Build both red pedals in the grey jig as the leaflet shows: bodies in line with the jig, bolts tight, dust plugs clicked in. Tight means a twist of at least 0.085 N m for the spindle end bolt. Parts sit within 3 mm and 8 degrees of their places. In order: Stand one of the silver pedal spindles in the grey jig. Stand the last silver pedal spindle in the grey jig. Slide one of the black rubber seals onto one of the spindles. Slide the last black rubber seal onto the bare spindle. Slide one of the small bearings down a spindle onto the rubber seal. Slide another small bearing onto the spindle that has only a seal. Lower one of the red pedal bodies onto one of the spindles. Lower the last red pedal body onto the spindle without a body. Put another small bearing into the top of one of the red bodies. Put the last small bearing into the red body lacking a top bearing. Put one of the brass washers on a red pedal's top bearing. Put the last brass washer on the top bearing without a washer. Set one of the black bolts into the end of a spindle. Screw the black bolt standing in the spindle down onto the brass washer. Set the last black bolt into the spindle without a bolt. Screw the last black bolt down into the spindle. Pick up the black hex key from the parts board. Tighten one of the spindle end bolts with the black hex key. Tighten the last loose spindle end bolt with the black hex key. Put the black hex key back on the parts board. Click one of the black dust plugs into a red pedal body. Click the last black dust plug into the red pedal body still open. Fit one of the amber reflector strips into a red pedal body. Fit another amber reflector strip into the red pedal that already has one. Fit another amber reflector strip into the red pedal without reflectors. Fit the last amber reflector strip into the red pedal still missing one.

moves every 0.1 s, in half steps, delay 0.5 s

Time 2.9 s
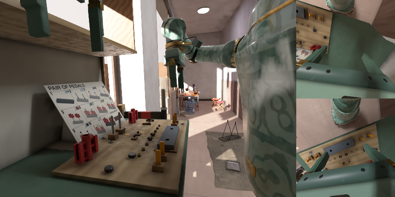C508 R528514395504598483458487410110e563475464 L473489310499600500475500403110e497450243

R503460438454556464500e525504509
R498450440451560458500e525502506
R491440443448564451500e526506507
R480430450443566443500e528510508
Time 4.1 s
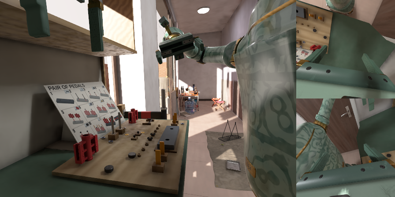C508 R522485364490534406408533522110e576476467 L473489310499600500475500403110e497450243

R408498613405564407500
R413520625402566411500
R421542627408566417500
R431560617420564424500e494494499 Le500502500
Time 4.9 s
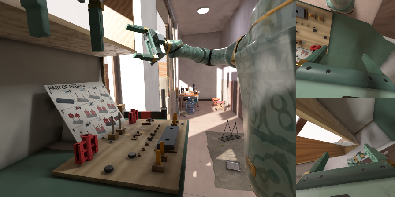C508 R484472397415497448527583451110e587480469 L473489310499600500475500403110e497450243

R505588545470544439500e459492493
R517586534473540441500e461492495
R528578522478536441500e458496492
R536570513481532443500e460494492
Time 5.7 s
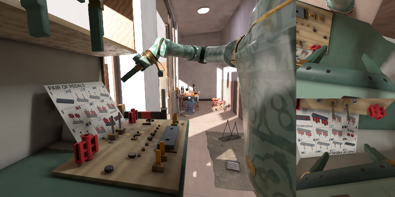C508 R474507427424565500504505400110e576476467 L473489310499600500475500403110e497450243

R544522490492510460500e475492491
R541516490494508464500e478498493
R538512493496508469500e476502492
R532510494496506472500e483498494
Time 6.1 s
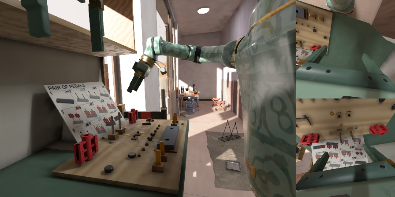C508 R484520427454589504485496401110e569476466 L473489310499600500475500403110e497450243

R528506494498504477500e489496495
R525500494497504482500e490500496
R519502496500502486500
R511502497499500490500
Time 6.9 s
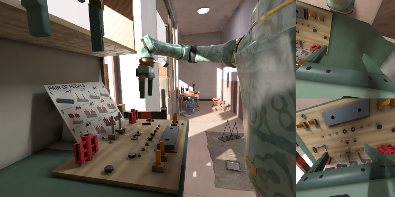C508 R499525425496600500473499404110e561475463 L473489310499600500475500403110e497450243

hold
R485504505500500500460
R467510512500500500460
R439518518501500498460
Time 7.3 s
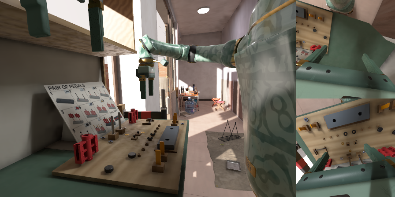C508 R500525425500600500473500404110e560475463 L473489310499600500475500403110e497450243

R416524525501500498466
R404528530
R404532530500500500500
R409536528
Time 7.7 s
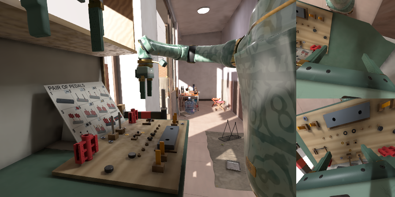C508 R498526425500600500473500404078e560475462 L473489310499600500475500403110e497450243

R420540526502500501500
R447536517
R476530508
R493516503
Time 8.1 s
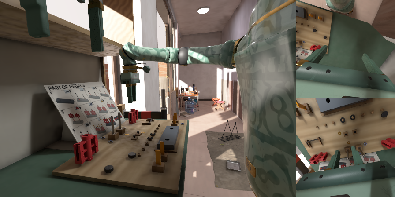C508 R479532431502600500473500404036e548478457 L473489310499600500475500403110e497450243

hold
hold
hold
hold
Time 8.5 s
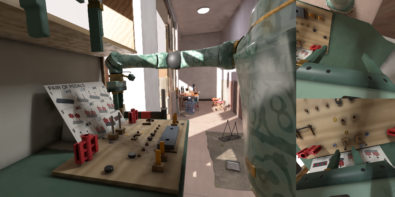C508 R465539436503600500473501404036e535483447 L473489310499600500475500403110e497450243

hold
R501496498
hold
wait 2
R502516501
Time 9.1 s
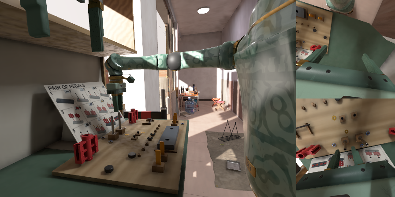C508 R465541436502600500473501404036e534484447 L473489310499600500475500403110e497450243

R502538504
R502562504
R502574501
R500562500
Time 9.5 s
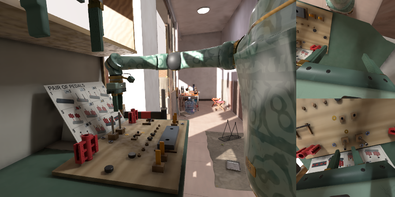C508 R465541436502600500473501404036e534484447 L473489310499600500475500403110e497450243

R500538500
R503516499
hold
hold
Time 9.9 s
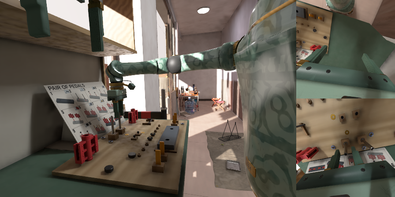C508 R465551436502600500473501404036e534488447 L473489310499600500475500403110e497450243

R500500500
hold
R500498500502500501464
L501498498
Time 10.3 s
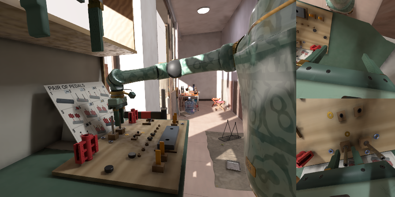C508 R465558436502600500473501404036e534493446 L473489310499600500475500403110e497450243

R503494499 L500498493
R503472499 L499500487
R506446499 L498500485
R524444496 L497498479
R549460490 L495498474
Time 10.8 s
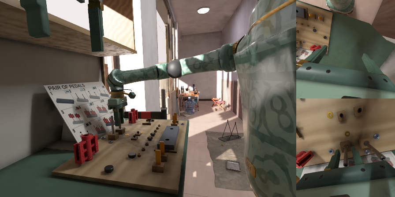C508 R465558436502600501473501404028e534493446 L473489310499600500475500403110e497450243

R576474488 L494500472
R595480484 L494500472
R603486482 L495498471
R604492480 L494498468
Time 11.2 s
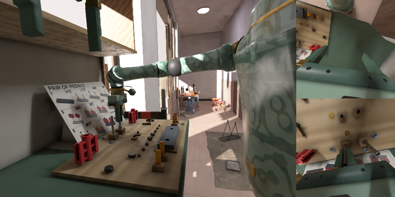C508 R465553436501600501473502404010e535491447 L472489308499600500475500403110e497451242

R604496480 L491498469
R606498481 L492500471
R605502483 L494500472
R605508483 L495498474
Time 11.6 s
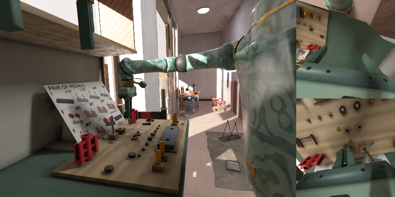C508 R480546434501600502473502404010e547487457 L471489302499600500475500403110e499452237

R596514482 L495498478
R582518485 L494500482
R553522491 L497500486
R525524494 L498498492
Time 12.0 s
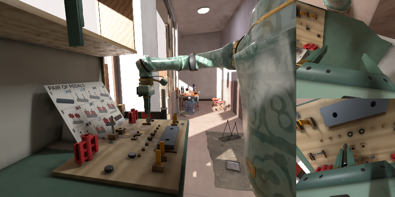C508 R502545430501600501473501404010e564485465 L469489296499600500475500403110e501453233

R508516498
hold
hold
hold
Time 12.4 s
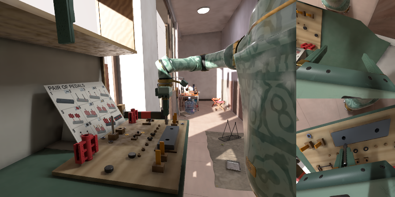C508 R522547426501600501473501404010e579486468 L468489291499600500475500403110e502455230

L501500498
hold
R500500500
hold
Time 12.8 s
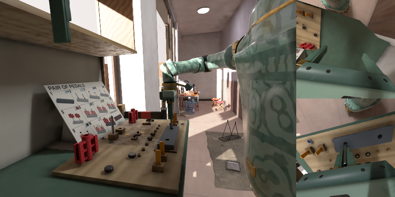C508 R526551426502600501473501404010e581487468 L467489290499600500475500403110e503455230

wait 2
R503500499
R504502498
R504508498
R501510498
R500506500
hold
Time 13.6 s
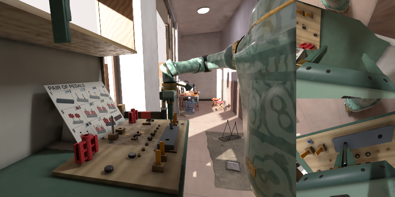C508 R525551426502600501473501404010e581487468 L467489290499600500475500403110e503455229

hold
R501508498500500500506
R500516500
R502518501
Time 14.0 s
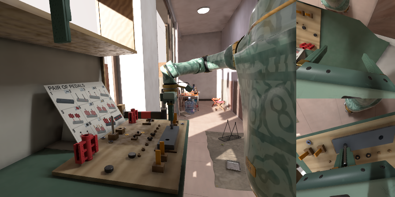C508 R526553425502600501473501404010e581488468 L467489290499600500475500403110e503455229

R502514501
R500508500
R500502500
hold
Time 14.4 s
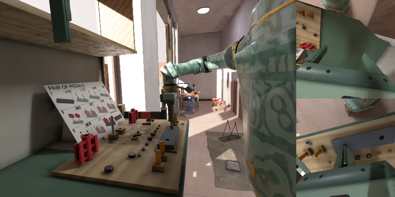C508 R526554425502600501473501404010e581488468 L467489290499600500475500403110e503455229

hold
R501500498500500500526
hold
hold
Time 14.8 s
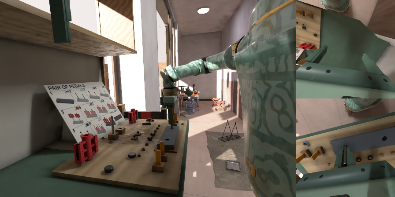C508 R526557425502600501473501404010e581489468 L467489290499600500475500403110e503455229

hold
R493494503
R481488507
R458478507
R432468503
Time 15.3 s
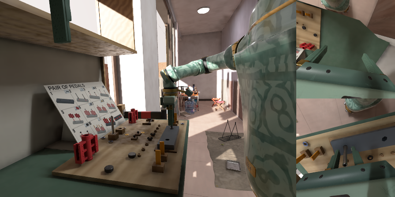C508 R526557425502600501473501404036e581489468 L467489290499600500475500403110e503455229

R412464497
R404464492e417482479
R403466489e415480473
R404466487499500502500
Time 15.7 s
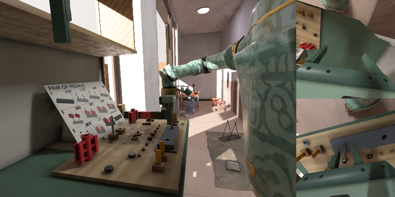C508 R524556426502600501473501404036e580489468 L467489290499600500475500403110e503455229

R402468486
R401468485
R401472485
R401474485
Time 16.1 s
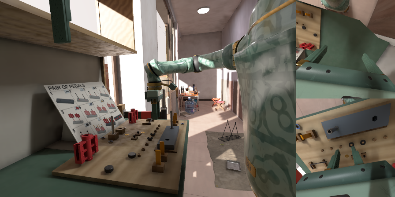C508 R506549426502600501473501404036e564487465 L467489290499600500476500403110e503455229

R407480487
R417490486
R438502490
R467514496
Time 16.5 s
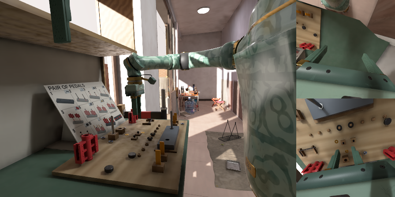C508 R485542423502600500473501404036e547483456 L467489290499600500475500403110e503455229

R490516501
R499510502
hold
hold
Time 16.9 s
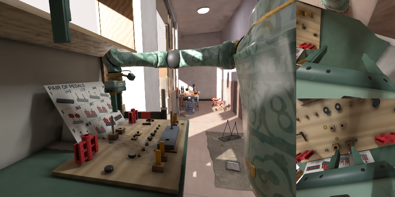C508 R464538420503600500473501404036e531482443 L467489290499600500475500403110e503455229

hold
R502516501
R502538501
R500560500
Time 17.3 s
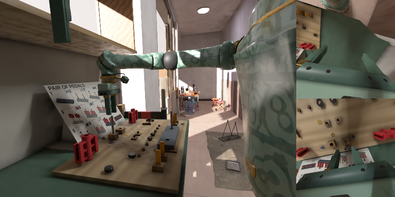C508 R460541419502600500473501404036e528484439 L467489290499600500475500403110e503455229

R500572500
R503562499
R503540499
R500516500
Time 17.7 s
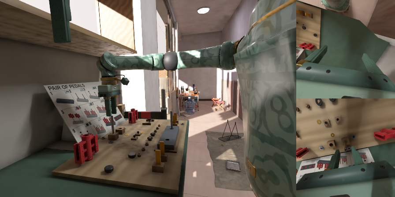C508 R460543419501600501473501404036e528485440 L467489290499600500475500403110e503455229

R500504500
hold
hold
hold
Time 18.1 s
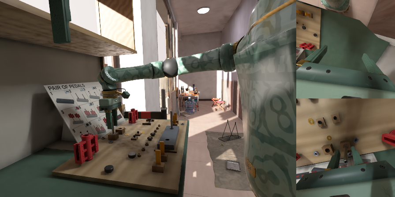C508 R460557419502600501473501404036e528492439 L467489290499600500475500403110e503455229

hold
hold
R503496499
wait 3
R500500500500502500464
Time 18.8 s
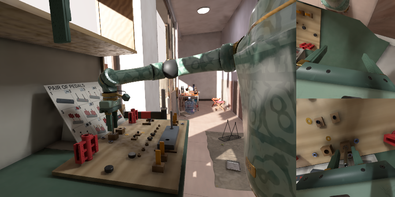C508 R460558419501600501473501404036e528494439 L467489290499600500475500403110e503455229

hold
hold
hold
R503484499
R503456499
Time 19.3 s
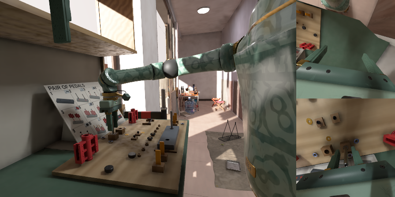C508 R460558419501600501473501404036e528493439 L467489290499600500475500403110e503455229

R513444494
R533452485
R558468475
R579476464
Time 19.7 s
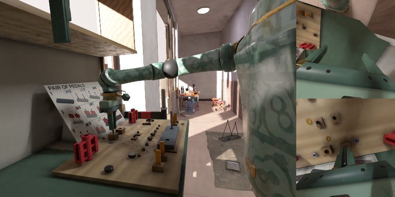C508 R460558419501600501472501404010e528494439 L467489290499600500475500403110e503455229

R593484457
R599488455
R599494455
R599496455
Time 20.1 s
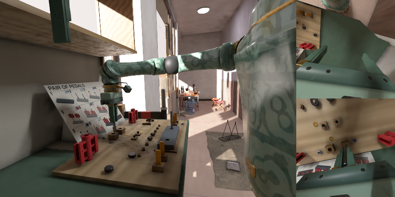C508 R463549418501600501472501404010e530488442 L467489290499600500475500403110e503455229

R599500455
R600504454
R596508456
R587516462499500497500
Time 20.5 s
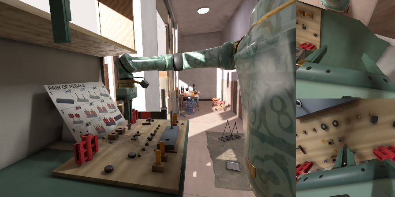C508 R482545410500600501472501404010e539485451 L467489290499600500475500403110e503455229

R566520470
R535524482
R514520492
hold
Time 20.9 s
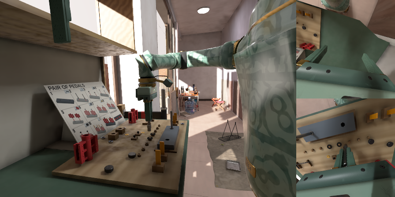C508 R503545400501600501472501404010e546482456 L467489290499600500475500403110e503455229

hold
hold
R501502503500498500500
R500506504
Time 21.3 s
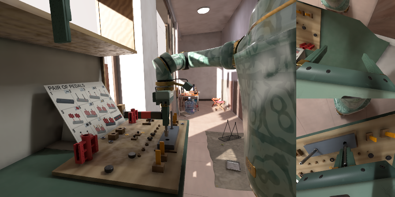C508 R516549394501600501472501404010e548484457 L467489290499600500476500403110e503455229

R500510504
R502512501
hold
hold
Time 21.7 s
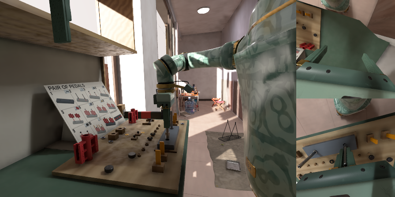C508 R517550394502600501472501404010e548485457 L467489290499600500475500403110e503455229

hold
R500508500500500500506
R500516500
R500518500
